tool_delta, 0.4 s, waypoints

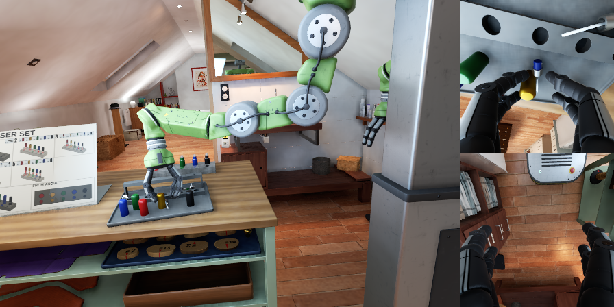R 577 242 957, 0 100 0, -100 0 -3, 126, tips 18 -74 147, 18 74 147, -18 74 147, -18 -74 147. L -232 326 767, 10 96 -25, 93 0 36, 23, tips 18 20 147, 18 -20 146, -18 -32 147, -18 33 147. Base. Camera 369, -2 25 97, 100 7 0

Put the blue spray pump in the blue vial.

R500499500500500500500 L504501516500500500499t500500499i500500500m500500500r500500500 B500500500
